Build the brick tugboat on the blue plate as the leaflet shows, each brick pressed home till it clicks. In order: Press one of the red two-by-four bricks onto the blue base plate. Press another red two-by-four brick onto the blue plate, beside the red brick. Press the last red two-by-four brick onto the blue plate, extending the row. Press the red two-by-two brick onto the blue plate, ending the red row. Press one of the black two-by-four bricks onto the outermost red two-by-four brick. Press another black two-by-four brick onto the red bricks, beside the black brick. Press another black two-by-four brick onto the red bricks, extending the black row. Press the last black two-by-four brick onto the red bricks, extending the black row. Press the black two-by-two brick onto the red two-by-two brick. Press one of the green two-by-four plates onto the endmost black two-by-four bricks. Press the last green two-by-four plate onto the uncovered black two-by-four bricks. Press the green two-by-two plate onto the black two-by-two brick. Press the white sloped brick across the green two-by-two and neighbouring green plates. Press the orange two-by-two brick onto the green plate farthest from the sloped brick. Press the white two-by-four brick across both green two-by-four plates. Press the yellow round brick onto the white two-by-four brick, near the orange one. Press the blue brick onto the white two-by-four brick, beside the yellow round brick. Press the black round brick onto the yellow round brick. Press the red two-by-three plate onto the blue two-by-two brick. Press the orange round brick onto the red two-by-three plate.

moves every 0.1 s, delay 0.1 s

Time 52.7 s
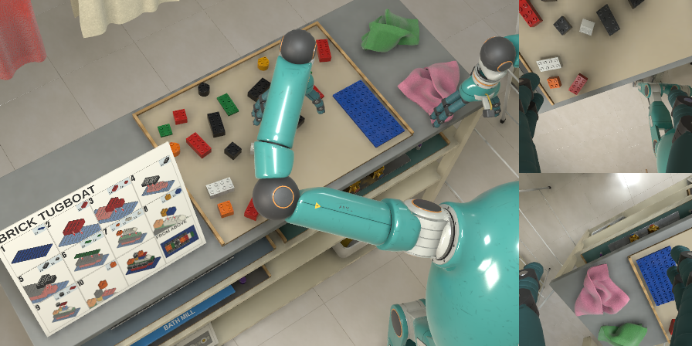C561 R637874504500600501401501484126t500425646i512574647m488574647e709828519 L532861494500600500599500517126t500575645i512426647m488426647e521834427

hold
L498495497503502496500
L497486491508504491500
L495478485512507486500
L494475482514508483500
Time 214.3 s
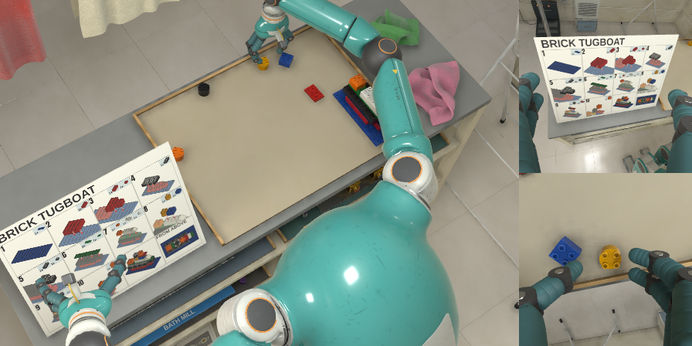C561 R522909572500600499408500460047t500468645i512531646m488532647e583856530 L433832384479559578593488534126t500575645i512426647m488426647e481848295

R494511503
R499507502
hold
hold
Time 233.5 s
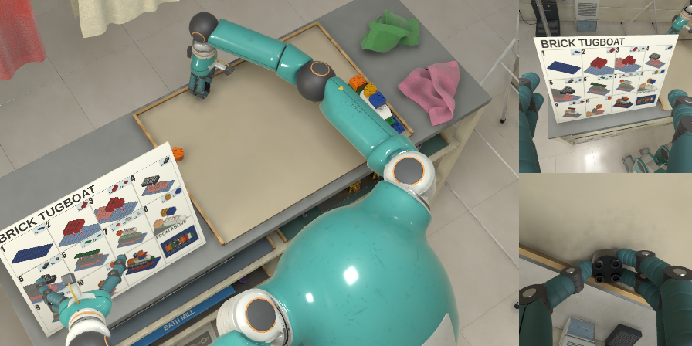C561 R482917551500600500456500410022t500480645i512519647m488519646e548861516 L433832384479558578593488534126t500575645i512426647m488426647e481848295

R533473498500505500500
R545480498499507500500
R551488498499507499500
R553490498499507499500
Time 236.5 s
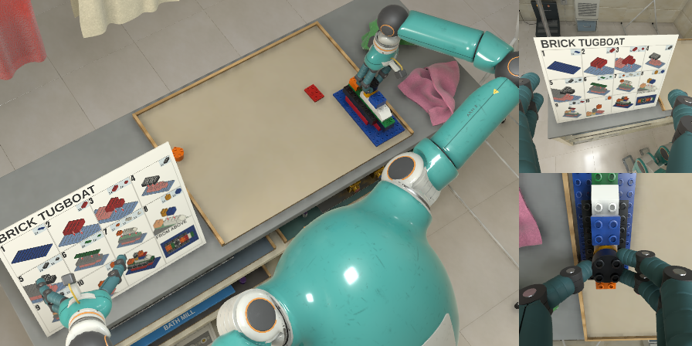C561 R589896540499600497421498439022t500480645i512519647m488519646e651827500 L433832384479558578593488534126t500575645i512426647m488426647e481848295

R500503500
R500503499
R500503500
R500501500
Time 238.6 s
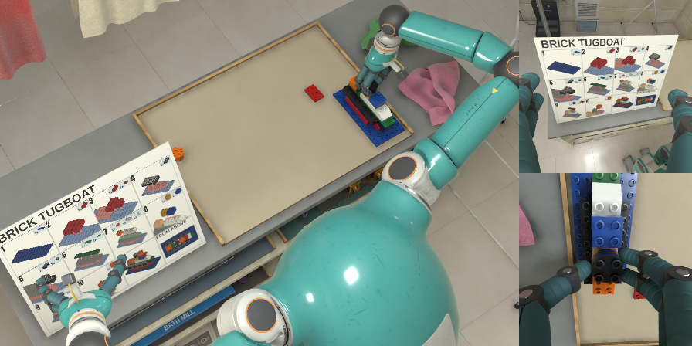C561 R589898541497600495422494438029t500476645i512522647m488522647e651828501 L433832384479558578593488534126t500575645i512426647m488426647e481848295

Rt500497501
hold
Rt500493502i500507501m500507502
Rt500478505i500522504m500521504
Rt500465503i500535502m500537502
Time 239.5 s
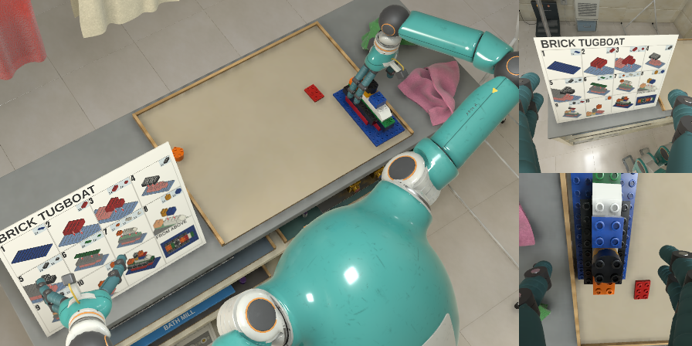C561 R589898541497600495422494438124t500429647i512569648m488570648e651828501 L433832384479558578593488534126t500575645i512426647m488426647e481848295

Ri500503499
R499500500t500504500i500496500m500497500
R494501502t500512500i500488500m500488500
R488502504t500512500m500488500
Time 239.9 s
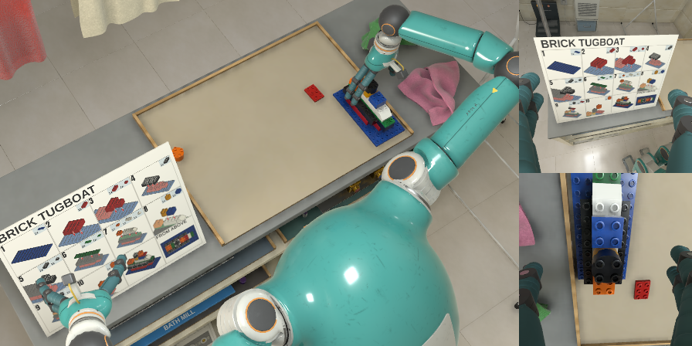C561 R589898540497600495422494438126t500426646i512573647m488573647e651828501 L433832384479558578593488534126t500575645i512426647m488426647e481848295

R485503505t500510499i500490499m500490499
R483504505501500500500t500507499i500490499m500490499
R480505505501501499500t500506500i500489500m500489500
R477505506501501499500t500505500i500488500m500488500
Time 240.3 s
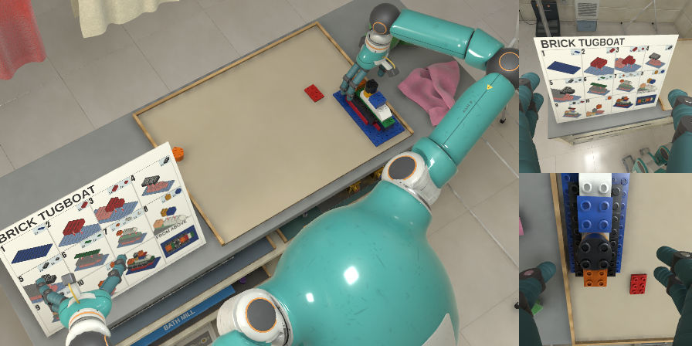C561 R583899543497600495422495438101t500440646i512558647m488558646e648831506 L433832384479558578593488534126t500575645i512426647m488426647e481848295

R474504507t500506500i500488498m500487497
R474505507501500500500t500508500i500488494m500488493
R474505508501501500500t500509500i500487487m500487486
R474506508501501499500t500509498i500488486m500488487
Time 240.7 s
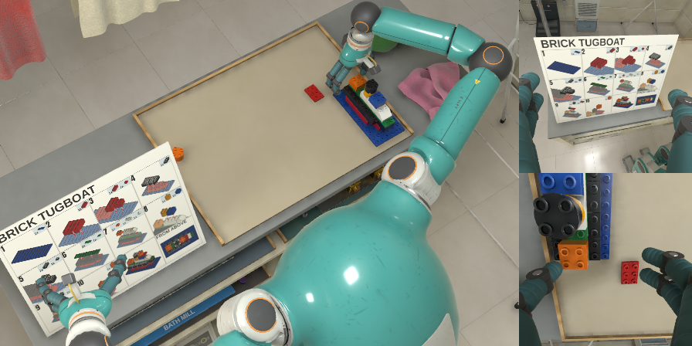C561 R573901546498600496421496438078t500447646i512542644m488541643e640837514 L433832384479559578593488534126t500575645i512426647m488426647e481848295

R475508507t500509494i500491490m500496493
R476510507501501500500t500509491i500497496m500497497
R479512506502501500500t500510488i500499499m500498499
R482514505t500511492i500498499m500500499
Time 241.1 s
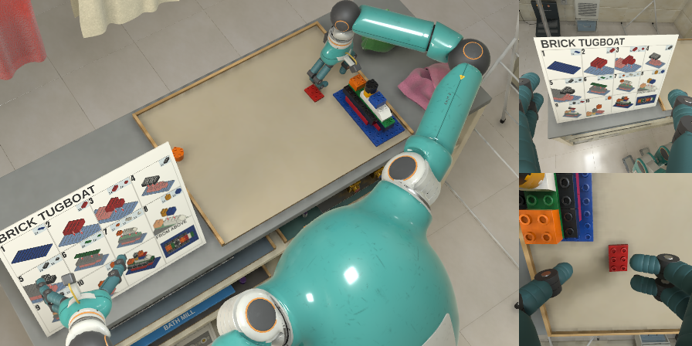C561 R561905550499600498420498440052t500461639i512530631m488531631e629845523 L433832384479559578593488534126t500575645i512426647m488426647e481848295

R486515504t500509500i500493498m500495498
R490516503501501500500t500498501i500499500m500499500
R493516502t500499496i500502501
R496515501t500500495
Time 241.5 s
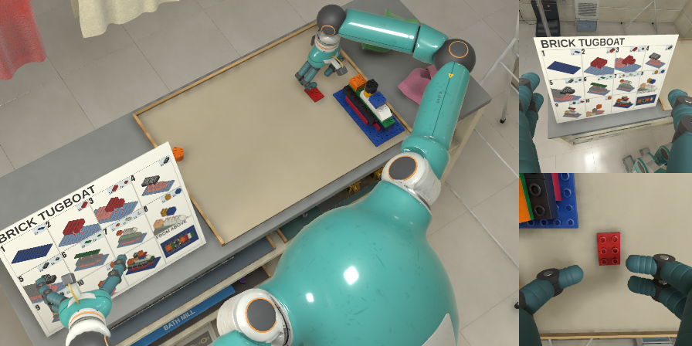C561 R556912552500600499420499440042t500468634i512526630m488528630e625849525 L433832384479559578593488534126t500575645i512426647m488426647e481848295

R498513501t500501498i500501500m500499500
R499511501t500505499i500494498m500494498
R499509500t500501499i500501500m500501500
R500507500i500502500m500502500
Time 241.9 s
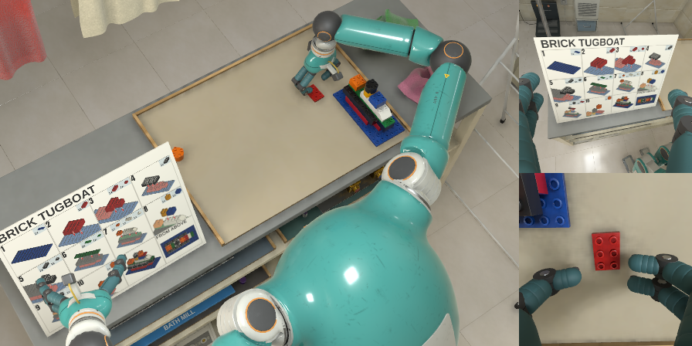C561 R555917552499600499420499440038t500471630i512526630m488526630e624851526 L433832384479558578593488534126t500575645i512426647m488426647e481848295

R500504500i500503501
hold
hold
hold
R500505499500500499500
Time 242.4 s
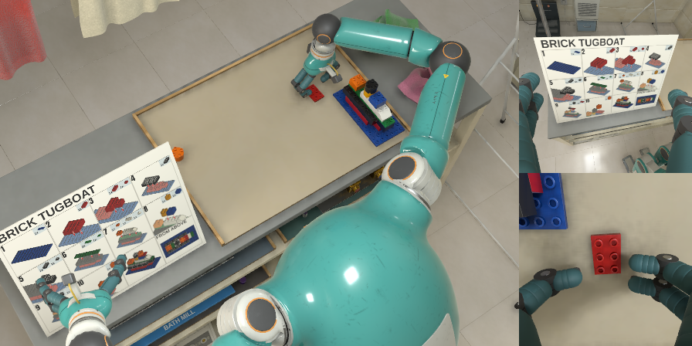C561 R555919552499600500420499440042t500470629i512529631m488529630e624852526 L433832384479558578593488534126t500575645i512426647m488426647e481848295

R500510498
R500512498
R500512499t500506500i500496500m500496500
R500510500t500507500i500495500m500495500
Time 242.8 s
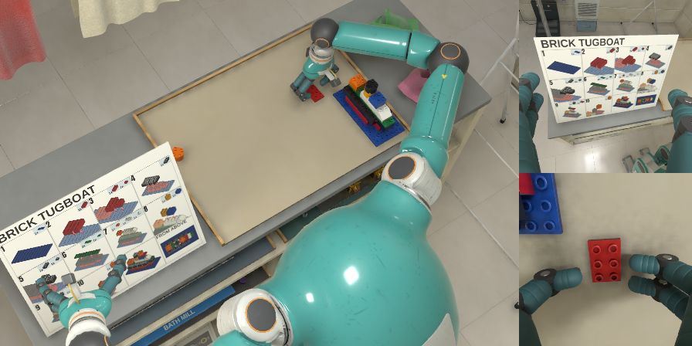C561 R555922552500600499420500440042t500470629i512529631m488529630e624853526 L433832384479558578593488534126t500575645i512426647m488426647e481848295

R500507501i500495500
R500503500i500495500m500495500
Ri500495500m500495500
R500500500t500501500i500495500m500495500
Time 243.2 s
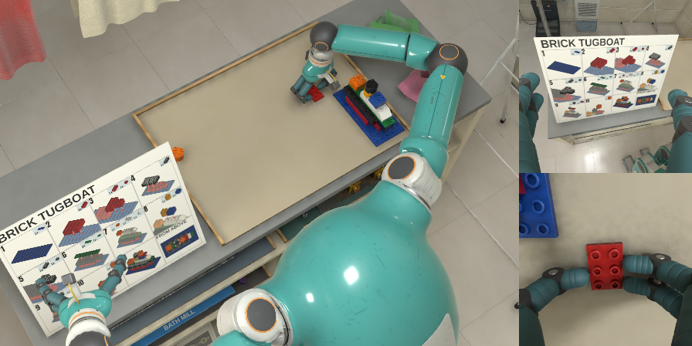C561 R555925552500600499420500440028t500477629i512522631m488522630e624854526 L433832384479558578593488534126t500575645i512426647m488426647e481848295

Rt500502500i500495500m500495500
Rt500499500i500499500m500499500
Rt500501499i500498499m500499499
R501500501t500502498
R501493500t500504499i500497499m500497499
R501484500
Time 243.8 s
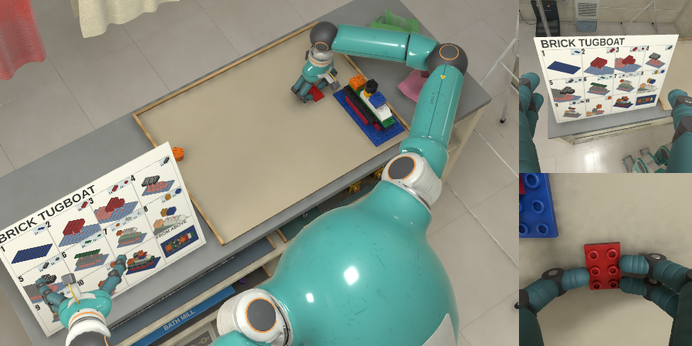C561 R555925552500600499420500440026t500477629i512520631m488520630e624854526 L433832384479558578593488534126t500575645i512426647m488426647e481848295

R502472499i500497499m500497499e506485497
R507463496t500504498i500496498m500496499
R517458492500501500500t500505498
R527460487500502500500t500506497i500495498m500495498
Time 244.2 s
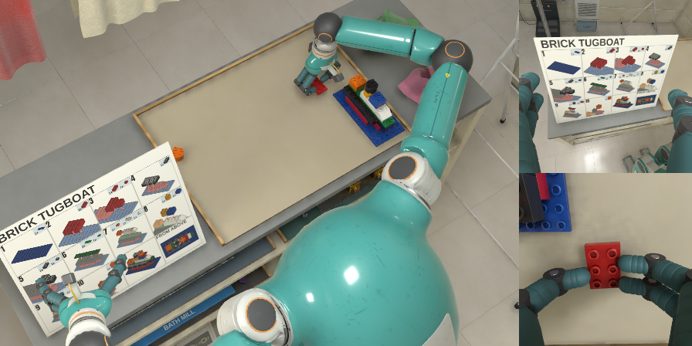C561 R556914551500600500420500440025t500477630i512519631m488520630e626849525 L433832384479558578593488534126t500575645i512426647m488426647e481848295

R536466484500502500500
R541471482500502500500
R543474481
R543475480499502499500
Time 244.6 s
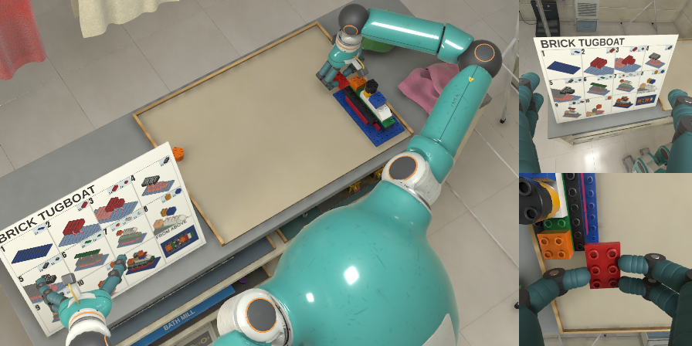C561 R570899544500600500418500443025t500477630i512519631m488520630e639837515 L433832384479558578593488534126t500575645i512426647m488426647e481848295

R542477481499502499500e532476462
R540481482e529480461
R532495486499501500500
R523508490
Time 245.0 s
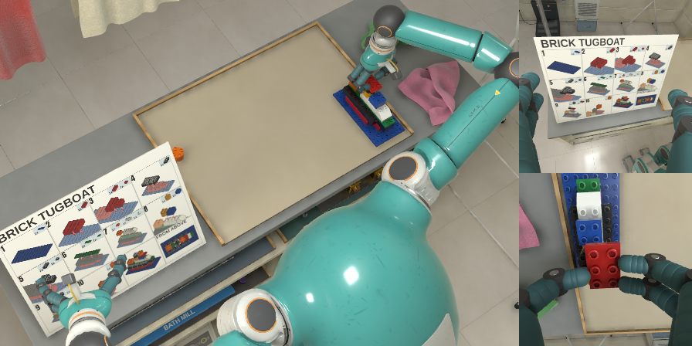C561 R588889535500600500417500444025t500477630i512519631m488519630e653827498 L433832384479558578593488534126t500575645i512426647m488426647e481848295

R512515495
R504514498
R501509500
hold
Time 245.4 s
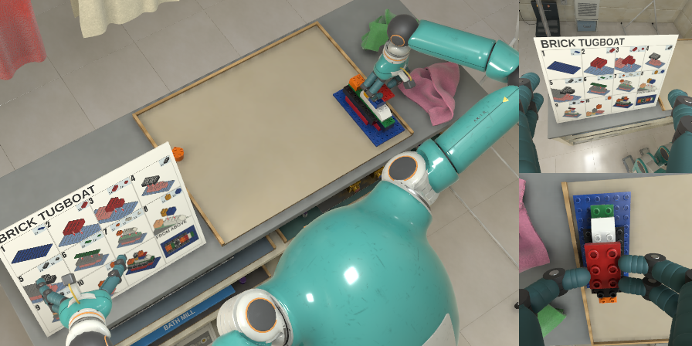C561 R594894532500600499416500445025t500477630i512519631m488519630e656824492 L433832384479558578593488534126t500575645i512426647m488426647e481848295

hold
hold
R499505501
R498509501501500500500
R499511500
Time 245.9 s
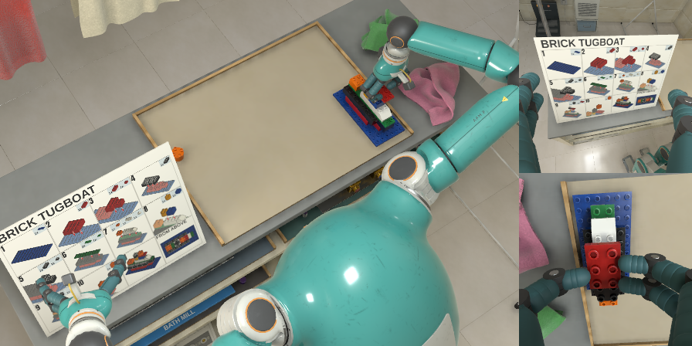C561 R594895532500600499416500445025t500477630i512519631m488519630e656824492 L433832384479558578593488534126t500575645i512426647m488426647e481848295

R499510500
R500509501
R499508501
R499507501
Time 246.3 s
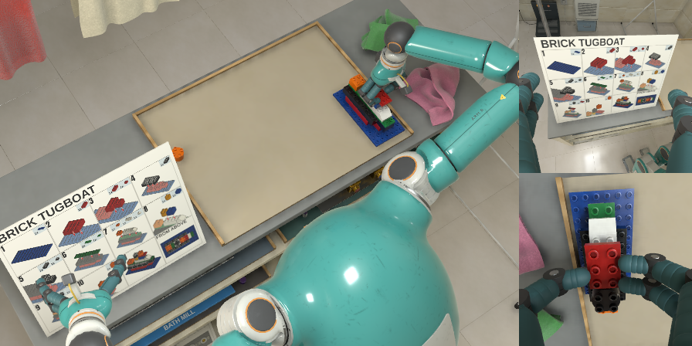C561 R594900532500600500416500445025t500477630i512519631m488519630e655824493 L433832384479558578593488534126t500575645i512426647m488426647e481848295

R500505500
hold
hold
R500504500
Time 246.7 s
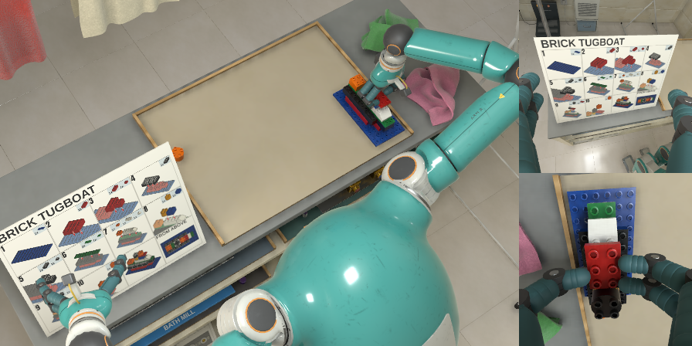C561 R594901532500600500416500445025t500477630i512519631m488520630e655824494 L433832384479558578593488534126t500575645i512426647m488426647e481848295

R500507500
R500509500
R500509500
R500508500
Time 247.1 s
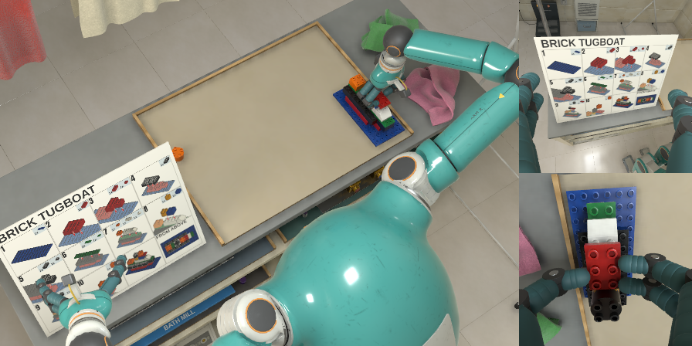C561 R593902532500600501416500445026t500477629i512519630m488519630e655824494 L433832384479558578593488534126t500575645i512426647m488426647e481848295

hold
hold
R500503500t500505498i500497500m500496499
R500499500t500502500i500499500m500499500
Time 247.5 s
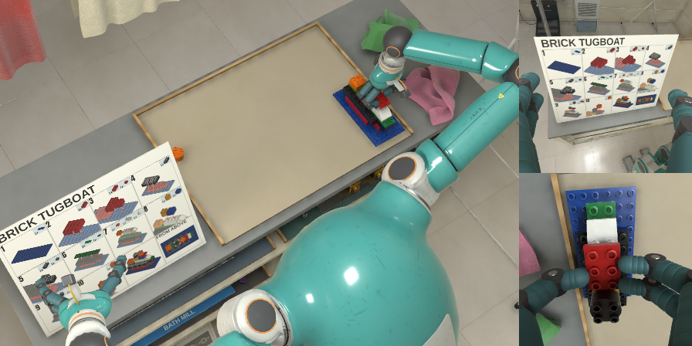C561 R593903532500600501416500445026t500476629i512519629m488519629e655824494 L433832383479558578593488534126t500575645i512426647m488426647e481848295

R500499500t500499500i500501500m500501500
Rt500498500i500502500m500502500
Rt500496500i500504500m500504500
Rt500497500i500505500m500505500
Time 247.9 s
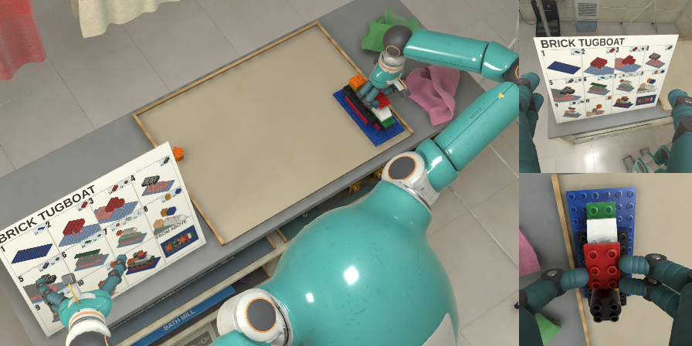C561 R593902532500600500416500445028t500475629i512520630m488520630e655824494 L433832384479558578593488534126t500575645i512426647m488426647e481848295

hold
Ri500503501m500503501
Rt500500501
Rt500495506i500506506m500506506
Rt500481516i500521515m500521515
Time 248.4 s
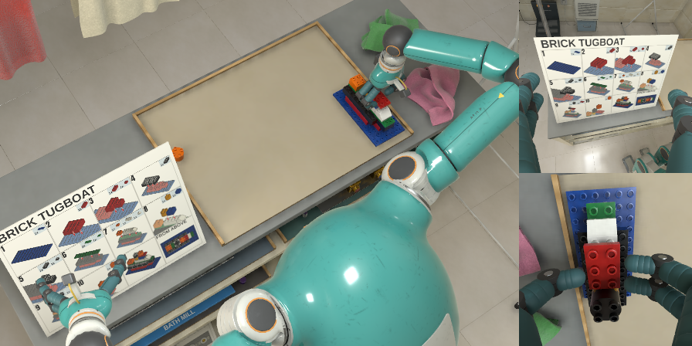C561 R593902532500600500416500445036t500473630i512525631m488525631e655824494 L433832384479558578593488534126t500575645i512426647m488426647e481848295

Rt500465516i500537516m500537516
Rt500464510i500540509m500540509
Rt500472502i500527502m500527502
Rt500485499i500513499m500513499
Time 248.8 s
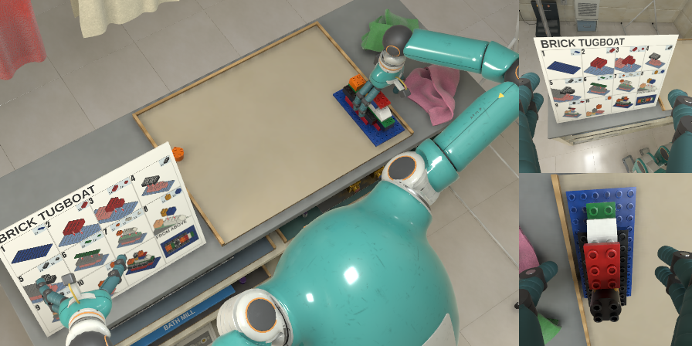C561 R593902532500600500416500445114t500436647i512566648m488566648e655824494 L433832384479558578593488534126t500575645i512426647m488426647e481848295

hold
Rt500498499
R500498500t500504499i500496500m500496500
R500488500500498500500t500511500i500488500m500488500
R497476499500496500500t500511500i500488500m500489500
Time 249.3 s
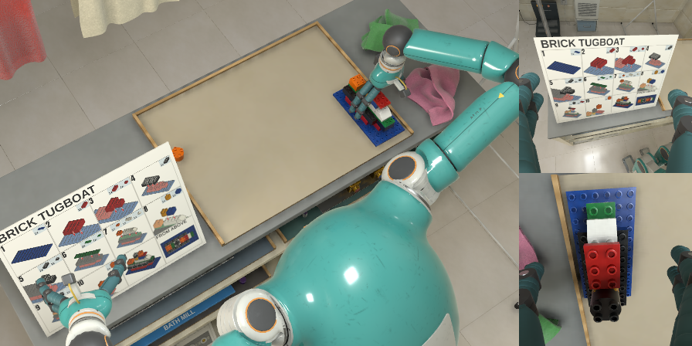C561 R593902532500600500416500445126t500427646i512573647m488573647e655824494 L433832384479558578593488534126t500575645i512426647m488426647e481848295

R485470495500494500500t500510500i500489500m500489500
R472470491500493500500t500507500i500489500m500489500
R459484488500492500500t500506500i500489500m500489500
R451499486500491500500t500505500i500489500m500489500
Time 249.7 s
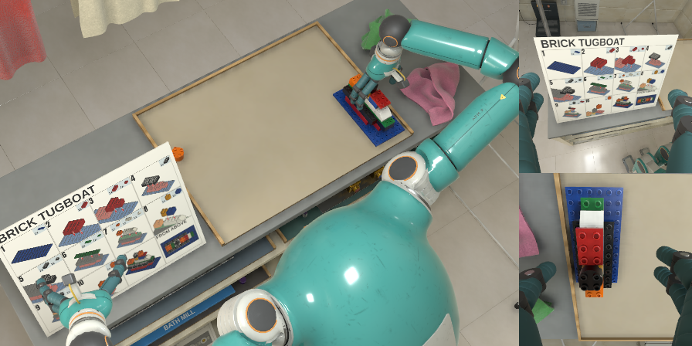C561 R587891531500600500421500439100t500440646i512557647m488558647e653825497 L433832384479558578593488534126t500575645i512426647m488426647e481848295

R447507485499491500500t500506500i500489500m500489500
R447508485499492500500t500507500i500489500m500489500
R447509485500492500500t500508500i500489500m500489500e451528538
R447509484500492500500t500509500i500488500m500489500e447524532
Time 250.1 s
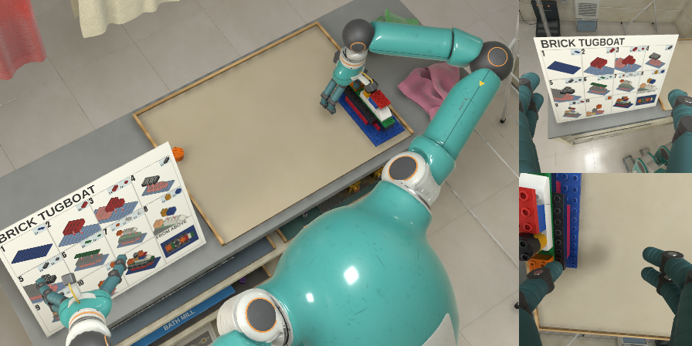C561 R565892526500600500430500429080t500447646i512544647m488544647e639836515 L433832384479559578593488534126t500575645i512426647m488426647e481848295

R447508484500492500500t500509500i500495500m500495500
R448508484500491501500t500509499i500495499m500495499
R448509485500491501500t500509499m500496499
R447509485500492500500t500500499m500498500
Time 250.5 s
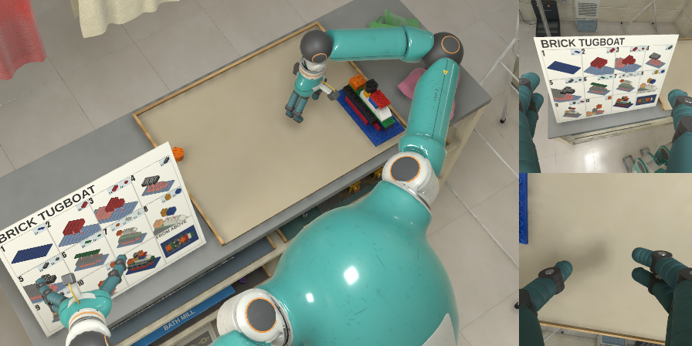C561 R542895520500600500439500421060t500458646i512534647m488535647e616846528 L433832384479559578593488534126t500575645i512426647m488426647e481848295

R447508485500492500500t500503500i500495500m500495500
R448508485500492501500t500505500i500499500m500499500
R447508484500491501500t500505500
R448509484500491500500t500501500e448506491
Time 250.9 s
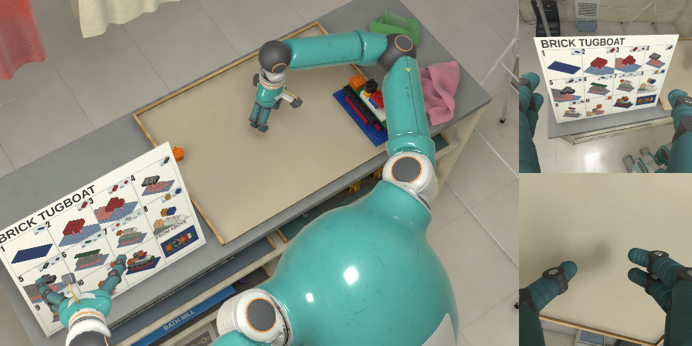C561 R519899514500600500449500414051t500463645i512530646m488531646e591853531 L433832384479559578593488534126t500575645i512426647m488426647e481848295

R448509484500492501500t500503500i500497500m500497500
R447508485500492501500t500502500i500500501m500500501
R447508484500491501500t500504500i500498500m500498500
R448508484500491501500t500501500i500502500m500501500
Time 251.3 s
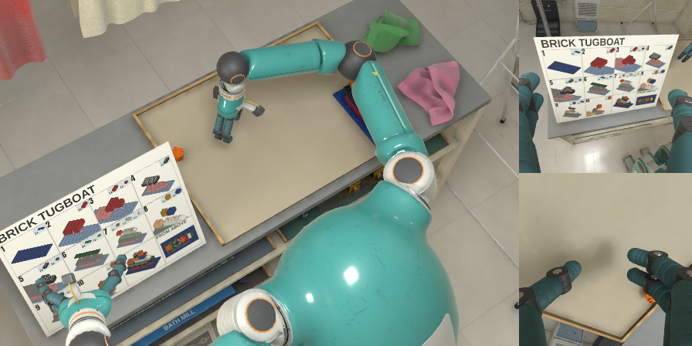C561 R496902509501600500461500408047t500467645i512530646m488530647e568856526 L433832384479559578593488534126t500575645i512426647m488426647e481848295

R451509486501492501500i500501500
R454508487501493501500
R462509489500494501500
R470509491500495501500
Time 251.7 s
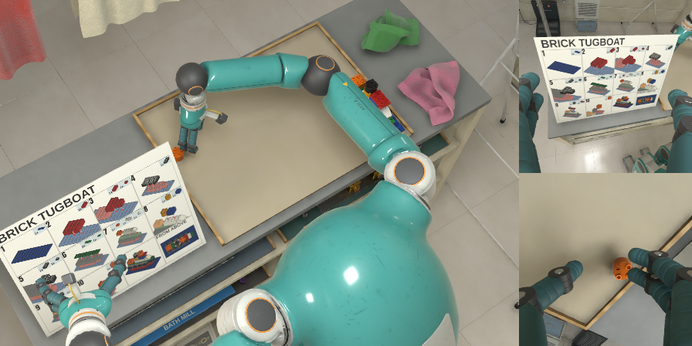C561 R475906503501600500472500404046t500468645i512531647m488531647e547857516 L433832384479559578593488534126t500575645i512426647m488426647e481848295

R482510495
R491509498500499501500
R497506500
R499502500
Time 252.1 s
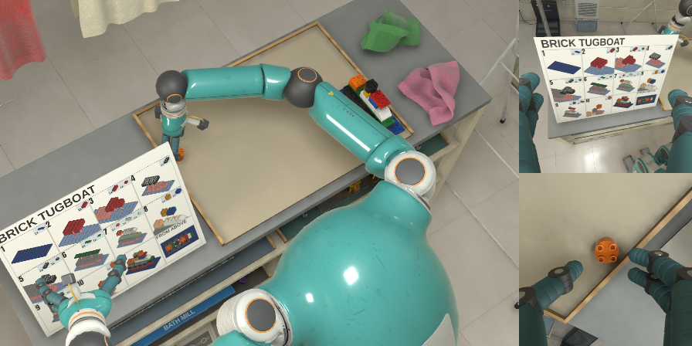C561 R466910501500600500477500403047t500468645i512531647m488531647e540859509 L433832384479559578593488534126t500575645i512426647m488426647e481848295

hold
hold
R502504500
R503509499500499500500
R503515499
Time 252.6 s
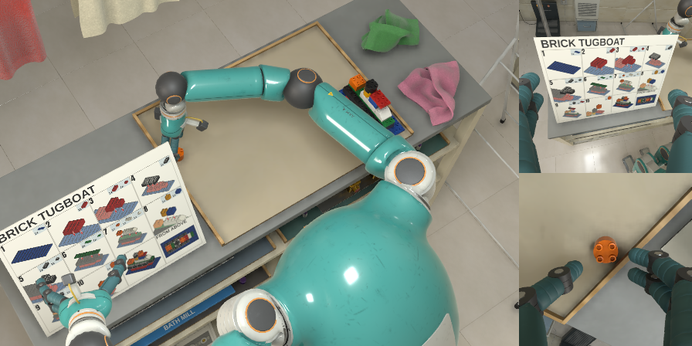C561 R466911501500600500477500403047t500468645i512531647m488531647e540859509 L433832384479558578593488534126t500575645i512426647m488426647e481848295

R501517500e502505501
R500514500
R500509500t500504500i500496500m500496500
R500506501t500505500i500495500m500495500
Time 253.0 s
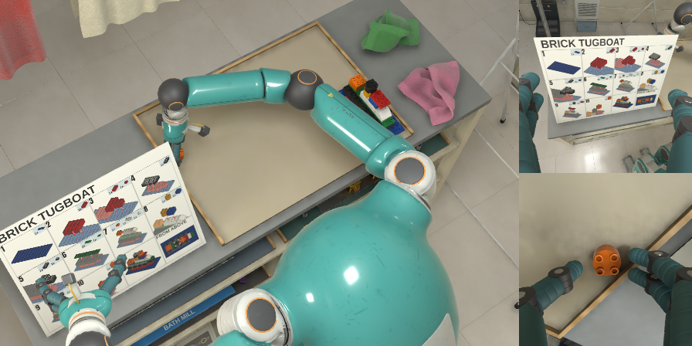C561 R466917501500600500478500403047t500468645i512531647m488531647e541862510 L433832384479558578593488534126t500575645i512426647m488426647e481848295

R500501503i500495500m500495500
R501499504t500505500i500495500m500495500
R501500504t500507499i500495499m500495499
R500502502t500502500i500498500m500498500
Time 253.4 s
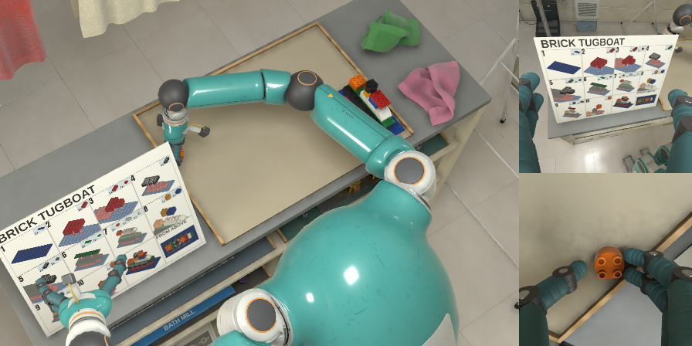C561 R467918502500600500478500403034t500474645i512525647m488525647e541862510 L433832384479558578593488534126t500575645i512426647m488426647e481848295

R500503500t500506498i500495499m500494499
Rt500499500i500500501m500500501
hold
Rt500497501i500497500m500501500
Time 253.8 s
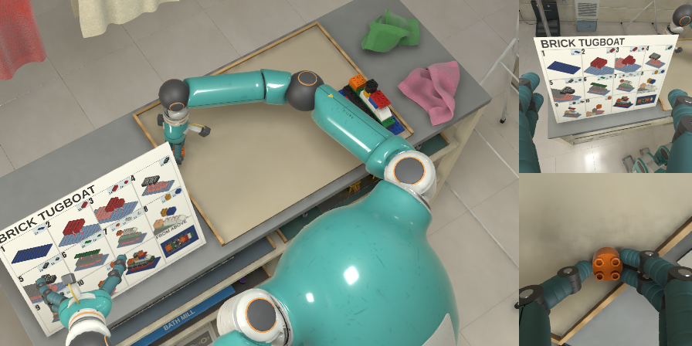C561 R467919502500600500478500403028t500477644i512523647m488522647e541863510 L433832384479558578593488534126t500575645i512426647m488426647e481848295

Ri500495500
Ri500494500
Ri500495500
Ri500499500
